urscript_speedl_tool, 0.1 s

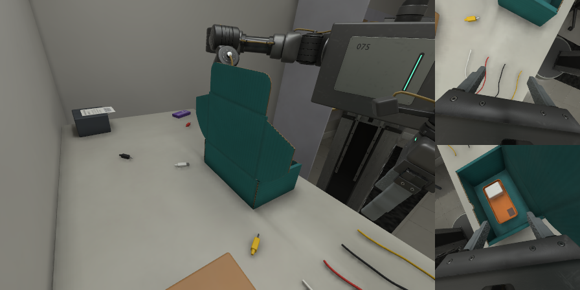R 63 234 572, 16 84 -52, -96 0 -29, 80. L 289 216 254, -17 97 18, 73 0 69, 90. Base. Camera 1159, 3 47 88, 100 -6 0

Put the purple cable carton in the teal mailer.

speedl(in_tool([-0.230, 0.093, -0.121, -0.29, -0.14, 0.51]), a=5) # right
rq_move(70) # right
speedl(in_tool([0.000, 0.000, 0.000, 0.00, 0.00, 0.00]), a=5) # left
rq_move(46) # left
set_base([0.000, 0.000, 0.00])
